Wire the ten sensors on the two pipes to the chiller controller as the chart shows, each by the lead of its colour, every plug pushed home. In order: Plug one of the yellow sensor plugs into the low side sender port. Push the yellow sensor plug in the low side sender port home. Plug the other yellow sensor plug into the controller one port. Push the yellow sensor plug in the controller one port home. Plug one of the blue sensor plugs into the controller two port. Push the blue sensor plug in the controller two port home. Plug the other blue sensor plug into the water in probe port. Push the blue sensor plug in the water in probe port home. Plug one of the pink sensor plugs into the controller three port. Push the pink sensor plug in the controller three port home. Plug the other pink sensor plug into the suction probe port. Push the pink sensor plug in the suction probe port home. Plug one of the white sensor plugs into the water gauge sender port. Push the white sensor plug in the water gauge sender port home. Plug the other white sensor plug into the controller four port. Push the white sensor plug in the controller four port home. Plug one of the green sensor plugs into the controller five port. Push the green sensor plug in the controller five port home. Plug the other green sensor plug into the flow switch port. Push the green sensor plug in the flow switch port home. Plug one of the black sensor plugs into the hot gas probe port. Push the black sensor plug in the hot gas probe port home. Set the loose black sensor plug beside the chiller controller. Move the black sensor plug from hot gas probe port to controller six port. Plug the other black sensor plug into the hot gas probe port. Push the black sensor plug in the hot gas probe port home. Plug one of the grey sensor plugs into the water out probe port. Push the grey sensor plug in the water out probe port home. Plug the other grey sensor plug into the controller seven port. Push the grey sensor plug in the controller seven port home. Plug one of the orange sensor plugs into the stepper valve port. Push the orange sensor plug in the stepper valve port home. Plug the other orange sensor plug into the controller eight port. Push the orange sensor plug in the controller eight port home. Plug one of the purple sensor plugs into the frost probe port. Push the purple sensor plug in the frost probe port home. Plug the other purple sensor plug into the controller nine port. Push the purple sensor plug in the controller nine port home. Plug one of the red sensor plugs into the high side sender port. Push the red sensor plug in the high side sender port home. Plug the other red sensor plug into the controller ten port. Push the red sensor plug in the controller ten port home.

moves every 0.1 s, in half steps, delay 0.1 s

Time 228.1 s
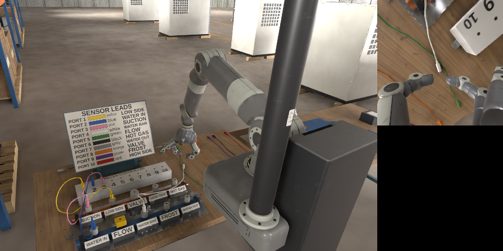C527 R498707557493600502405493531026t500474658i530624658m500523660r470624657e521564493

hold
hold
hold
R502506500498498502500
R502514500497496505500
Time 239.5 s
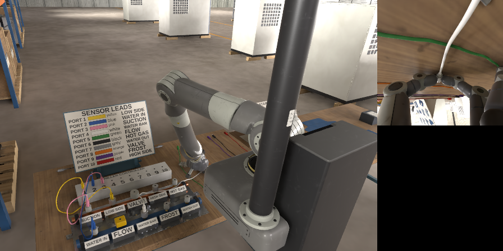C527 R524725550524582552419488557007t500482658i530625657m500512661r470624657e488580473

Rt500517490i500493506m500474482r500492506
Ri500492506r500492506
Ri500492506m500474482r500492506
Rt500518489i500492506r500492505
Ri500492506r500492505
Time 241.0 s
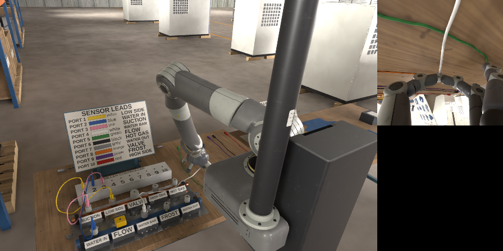C527 R524716550524582552419488557006t500483659i530603672m500512661r470593677e489573471

R500496500e505494503
Re507496507
hold
Ri500499501r500502500
hold
R498494498
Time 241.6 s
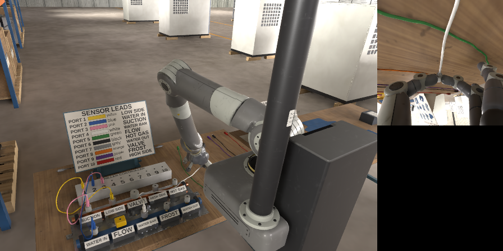C527 R524715550524582552419489557006t500483659i530595676m500512661r470593676e490571472

R493484497498500502500
R485466494496502503500
R474446492492504503500
R464426490487504508500t500510493m500484490
R459414485484506511500t500512492m500481488
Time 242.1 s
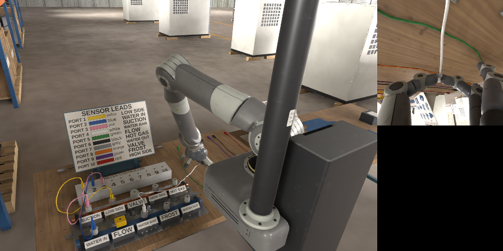C527 R520708549523584549419489558006t500483659i530594677m500512661r470595677e488564467

R457408485482508511500t500514491m500479486
R455406485480508512500t500515490m500476484
R453406484480508514500t500517489m500474482
R453406486480508514500t500518488m500472480
R453408484480508514500
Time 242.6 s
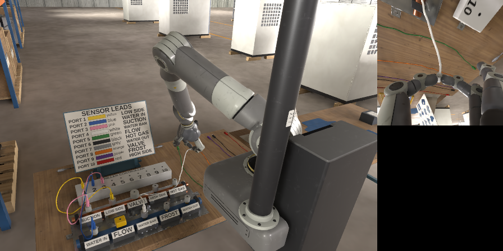C527 R507683544515593533425489565006t500483659i530594677m500512661r470595677e489545456

R448412480480508514500
R444416479480508514500
R439420478480508516500e517464481
R435426475480508516500
R428434470480508516500
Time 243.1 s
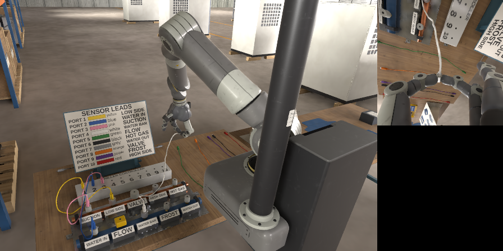C527 R492659538503599515431491572005t500483659i530594677m500512661r470595677e494531448

R423442464483510517500
R418452461483510517500
R414460460483508517500
R414466458483508517500e501496492
R413470456483508519500
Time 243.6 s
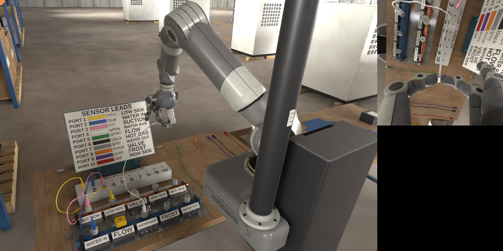C527 R470644527488599499438493579005t500483659i530594677m500512661r470595677e498525445

R411474454483508519500
R411478454485508519500
R409482455485508519500
R409486455485508521500e491506495
R409490455485508521500e489508494
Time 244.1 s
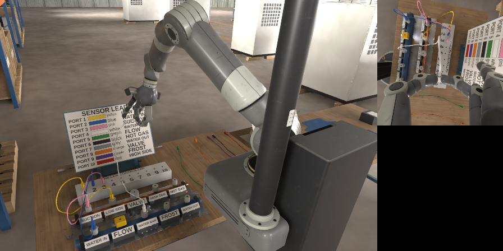C527 R445637514471595487446496584005t500483659i530594677m500512661r470595677e498525443

R411500456485508521500e487512498
R414512460487510520500
R421530467488510522500
R433550475488510522500
R456572491488510522500
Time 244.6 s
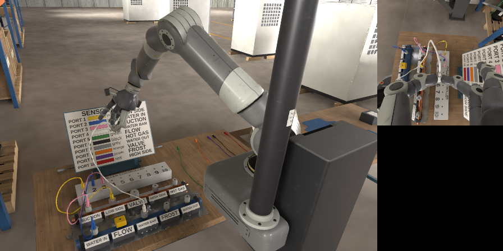C527 R420638502453585478454497589005t500483659i530594677m500512661r470595677e493529443

R476590504490510522500
R494600515490510522500e490562559
R508606521490510524500e493572566
R512608524490512524500
R510608525492512522500
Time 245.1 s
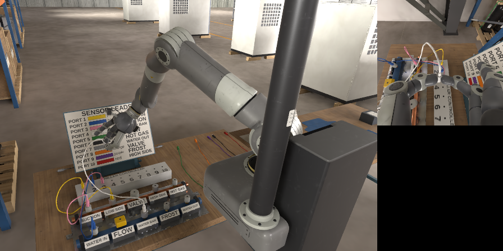C527 R413665504433569473463499593005t500483659i530594677m500512661r470595677e490549461

R508606523493510519500
R505602519493510519500
R502588514494508515500e507586539
R500570510497506509500e500572522
R499550506
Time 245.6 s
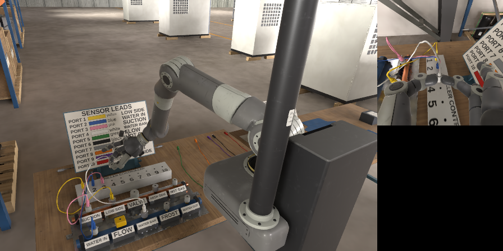C527 R413691509421556474470501595005t500483659i530594677m500512661r470595677e491574474

R501530504500502502500
R501514504m500474482r500499500
Rt500514491i500497501m500479486r500497501
R500500500t500511493i500496502m500484490r500496501
Rt500510494i500498501m500485491r500498501
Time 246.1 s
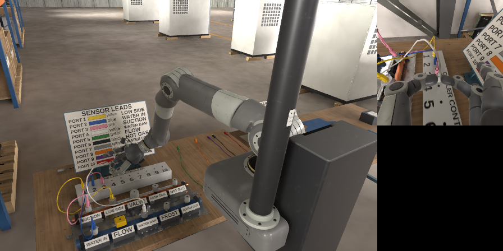C527 R413697510420554475471501596005t500483659i530593677m500512661r470593677e491578475

Ri500501500r500501500
Ri500502499r500502499
hold
hold
R502506500500500502500
R502514500499500504500
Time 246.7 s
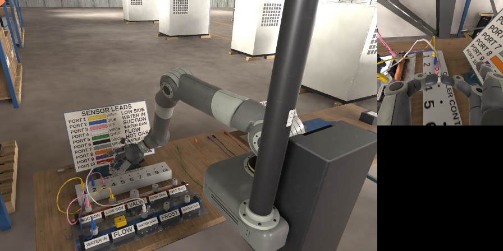C527 R413697509420554476471500596006t500483659i530593677m500512661r470593677e492578476

R500522502499500504500
R500528502497500507500i500501499r500501500
R502530500
R502528500499500504500
R500520500
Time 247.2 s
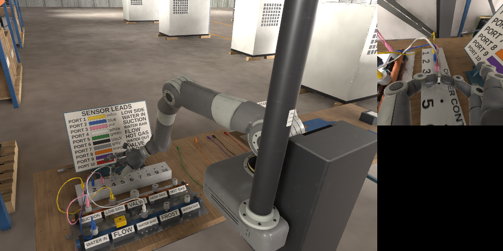C527 R413704510417550474471501596006t500483659i530594676m500512661r470594677e493585478

R502518500
R500514500
R502512500
R502512500t500511493m500483490
R502514500t500513491i500501500m500480487
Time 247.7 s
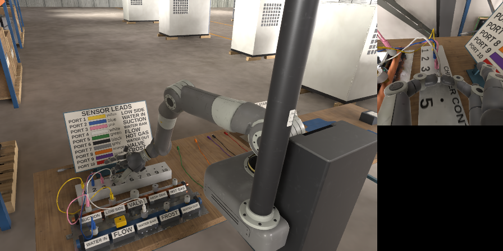C527 R413707510417549474471500596006t500483659i530594676m500512661r470594677e494590479

R502514500t500515490m500478485
R502514500t500516489m500475483
R504514499t500518488m500473481
Rm500472480
hold
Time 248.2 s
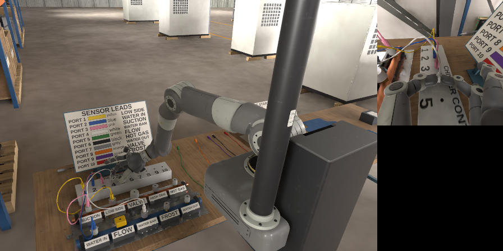C527 R413708510417549474471500596006t500483659i530595676m500512661r470594677e494592479

hold
Rt500510494m500485491
Rt500500499m500499500
Rt500498500m500501500
Rt500497500m500503500
Rt500495500m500505500
Rt500494500i500508496m500508500r500509496
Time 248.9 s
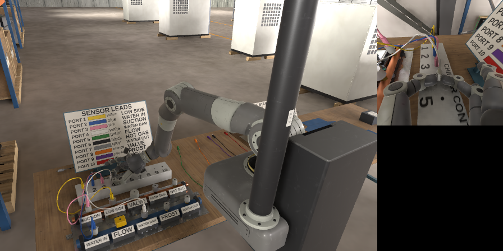C527 R413710510417549474471501596007t500482659i530595676m500512661r470594677e494592479

Rt500497499i500517491m500506499r500517491
Rt500499499i500517490r500521487
Rt500501499i500516489m500501499r500520486
Ri500514489r500514489
R498500498i500511491r500509493
